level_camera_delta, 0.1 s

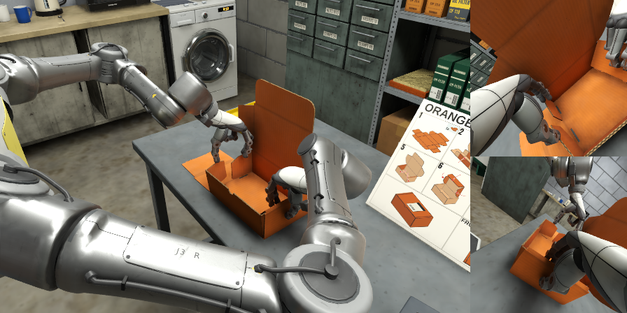R 96 608 696, -14 97 18, -59 -23 77, 30, tips 15 26 134, 25 73 136, 7 72 136, -11 44 70. L -25 573 878, -4 100 -2, -88 -4 -48, 68, tips 12 -9 134, 26 -91 135, 7 -95 135, -11 -43 71. Base. Camera 667, -1 55 84, 100 3 0

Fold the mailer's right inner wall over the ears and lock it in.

R500501500500500500498t499502499i500500500m500498499r500500500 L499510500500501499493t501496500i500502500m500504500r500500500 B500500500
